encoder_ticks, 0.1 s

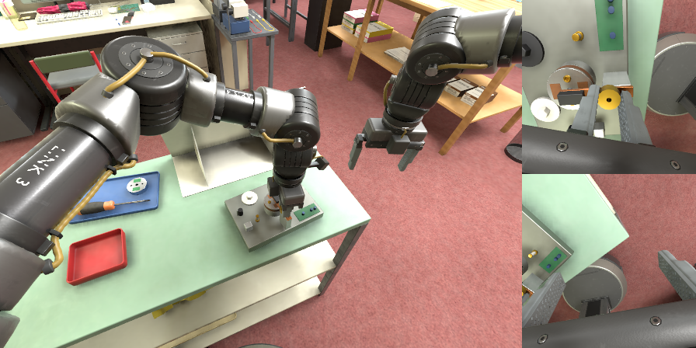R joints 113 29 -123 97 -67 18 -25, 556 -263 203, 0 0 -100, 0 -100 0, 110. L joints 95 -9 -112 80 -68 9 -78, 493 -46 99, 0 0 -100, -98 -21 0, 24. Torso joints 717. Base. Camera 129 2 650, 65 2 -76, 3 -100 0
3339,2381,647,3147,1289,2251,1767,110,3133,1941,772,2962,1274,2149,1165,24,717,0,0,2048

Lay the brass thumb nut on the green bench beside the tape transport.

3340,2381,647,3148,1289,2251,1767,110,3118,1945,801,2953,1243,2133,1492,0,716,0,0,2048
